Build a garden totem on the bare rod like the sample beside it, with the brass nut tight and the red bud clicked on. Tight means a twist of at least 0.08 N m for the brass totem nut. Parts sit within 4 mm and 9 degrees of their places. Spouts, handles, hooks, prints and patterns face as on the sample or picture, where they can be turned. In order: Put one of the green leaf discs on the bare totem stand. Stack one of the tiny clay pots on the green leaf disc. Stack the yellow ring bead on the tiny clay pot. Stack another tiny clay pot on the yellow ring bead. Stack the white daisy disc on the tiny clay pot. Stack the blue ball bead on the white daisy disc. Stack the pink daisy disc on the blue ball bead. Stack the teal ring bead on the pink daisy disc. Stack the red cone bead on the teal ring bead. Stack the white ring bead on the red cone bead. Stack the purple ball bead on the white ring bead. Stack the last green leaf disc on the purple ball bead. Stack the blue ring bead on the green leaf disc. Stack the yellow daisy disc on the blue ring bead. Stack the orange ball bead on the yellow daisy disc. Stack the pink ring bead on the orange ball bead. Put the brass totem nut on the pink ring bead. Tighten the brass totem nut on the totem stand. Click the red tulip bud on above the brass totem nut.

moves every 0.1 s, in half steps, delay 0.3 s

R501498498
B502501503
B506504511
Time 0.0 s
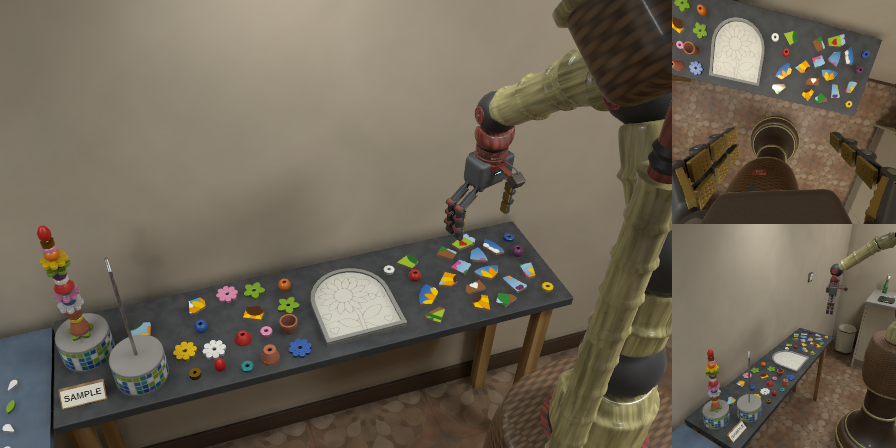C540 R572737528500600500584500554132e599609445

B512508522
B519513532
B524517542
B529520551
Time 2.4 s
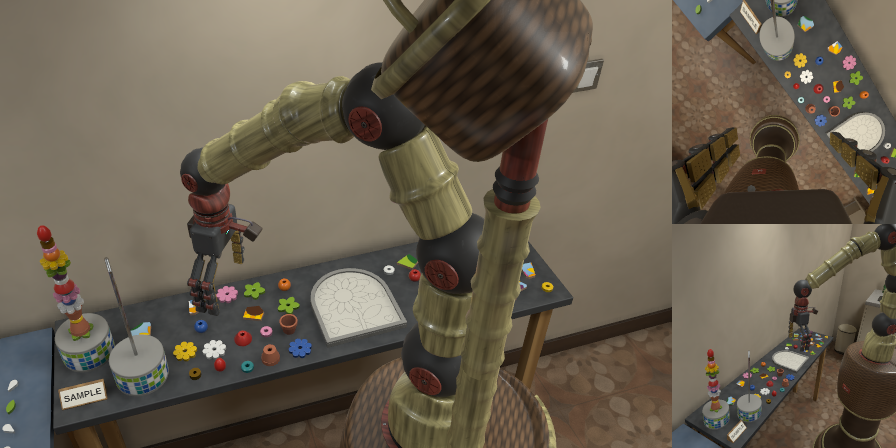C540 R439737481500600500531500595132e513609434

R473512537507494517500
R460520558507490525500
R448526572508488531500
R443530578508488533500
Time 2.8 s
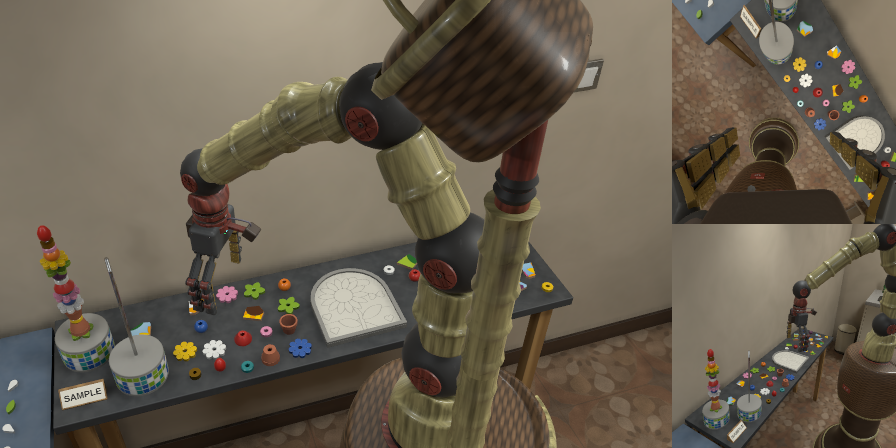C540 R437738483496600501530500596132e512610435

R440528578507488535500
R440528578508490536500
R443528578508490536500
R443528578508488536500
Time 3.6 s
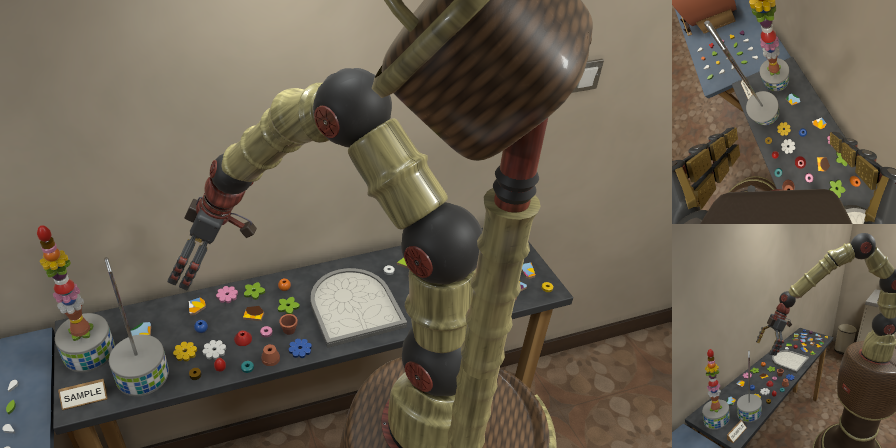C540 R411752517449586506513501599132e501624456

R476508530503496518500
R488502514
hold
hold
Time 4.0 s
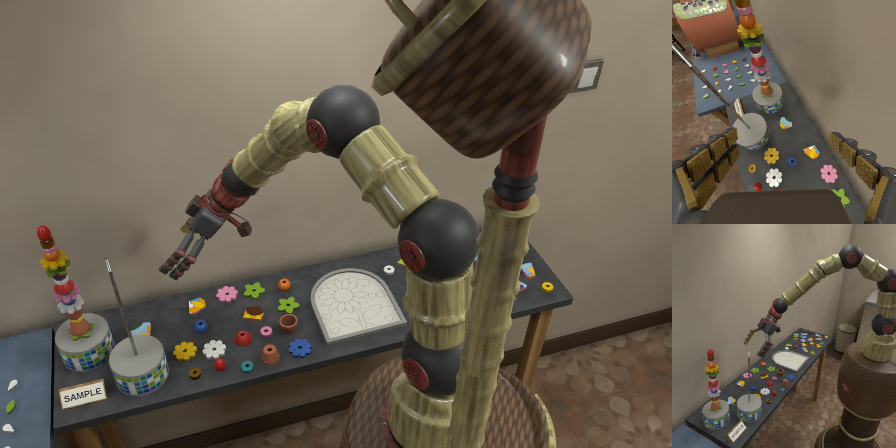C540 R403756529435576504507501600132e499635465

hold
hold
hold
hold
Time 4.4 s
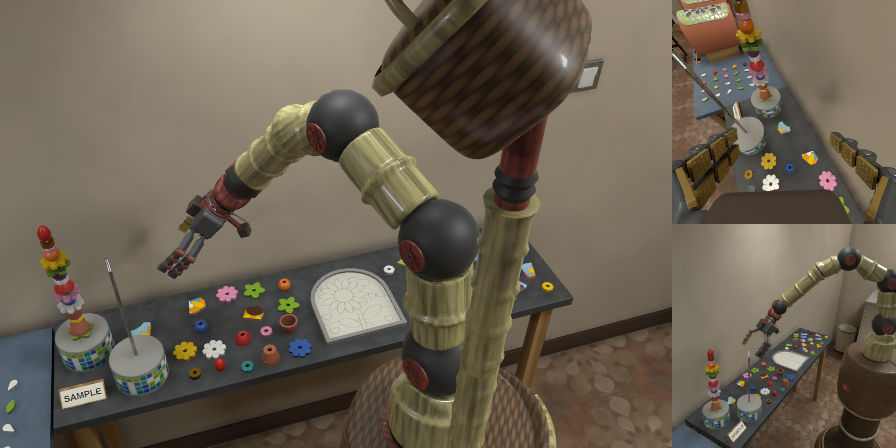C540 R402756529434575505507500600132e499636465

hold
R502494494
R502492494
hold
hold
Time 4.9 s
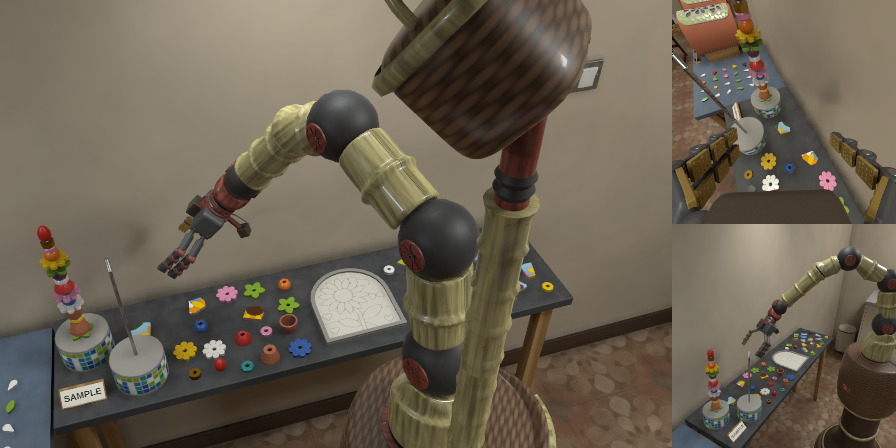C540 R402756529434575505507500600132e499635465

hold
R510504501500506497460
R523514507499514492460
R544532517498520485460
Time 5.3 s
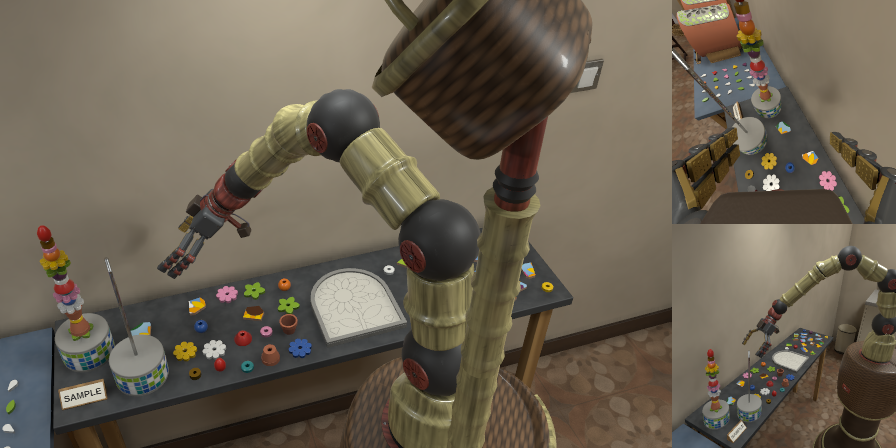C540 R402756529434575505507500600132e499635465

R561546524497522479500
R569554528496526478500
R569554528496528478460
R567554527496530480460
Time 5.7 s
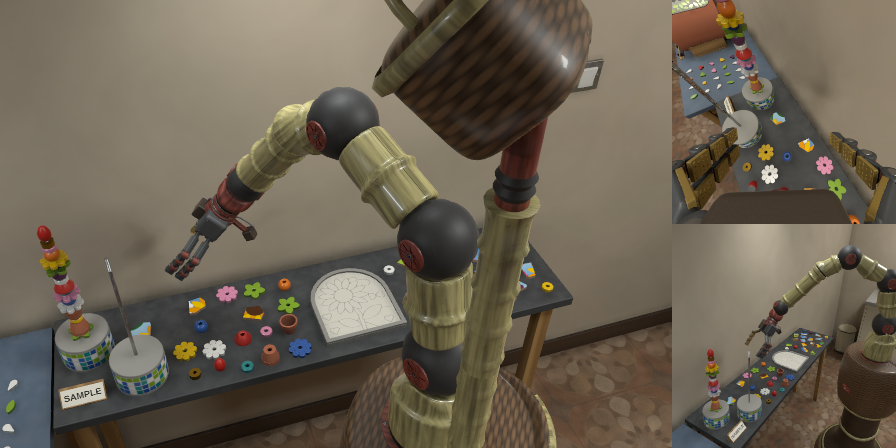C540 R411763532443581511520500598129e499634466

R567552524495530482460
R568554522493532483460
R569556521495532485466
R572560521493532486500
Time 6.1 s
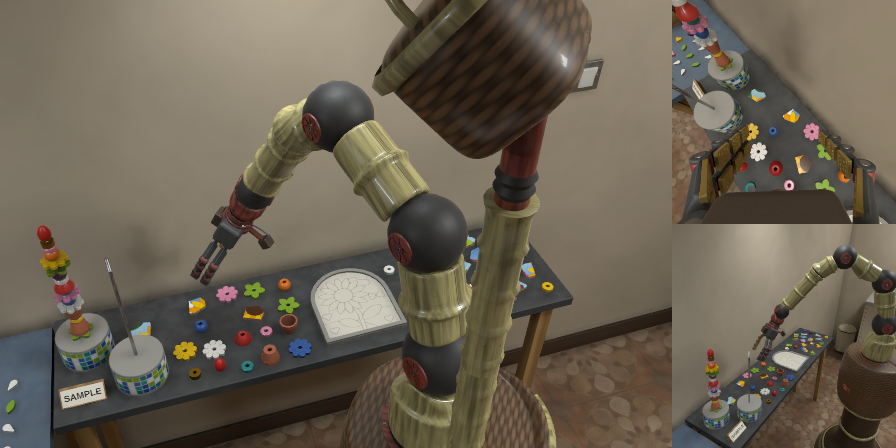C540 R423773538456588517537500593101e497634470

R575562523492532488500
R575564523492532488500
R577566522492532488500
R575568520492530491500
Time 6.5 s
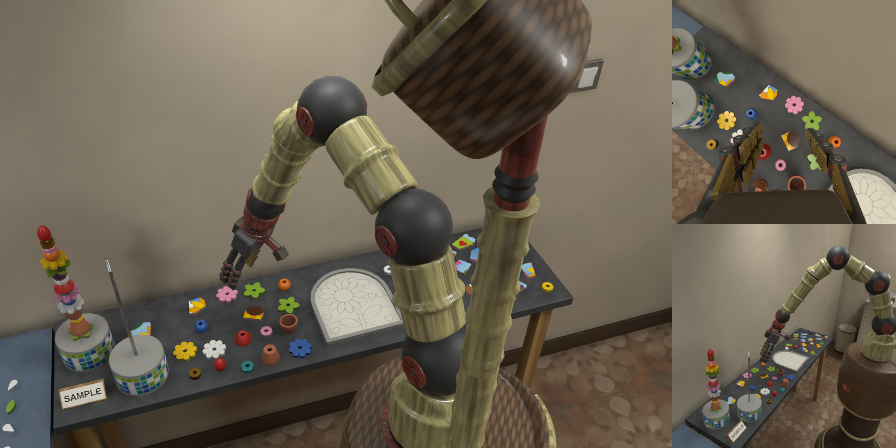C540 R437786543470593521558500582064e495636477

R574570519492528491500
R565564517494526492500
R553558512492524493500
R534546506494520495500
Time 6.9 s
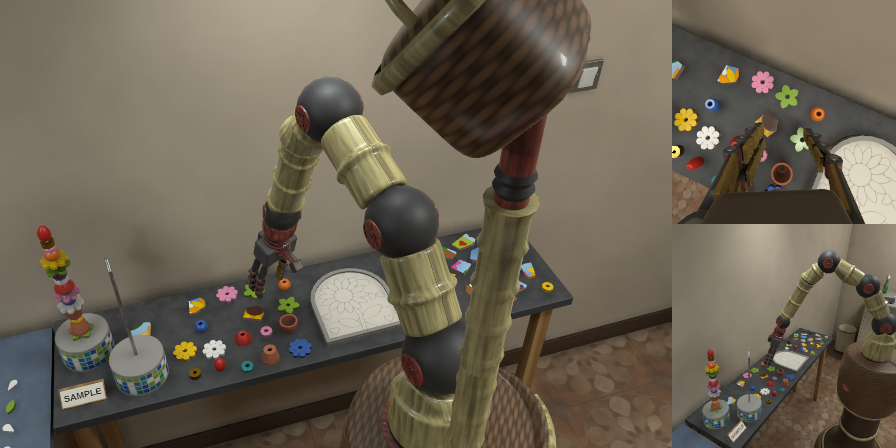C540 R455803549483597519576500565063e494645491

R521530503495514496500
R508512499
hold
hold
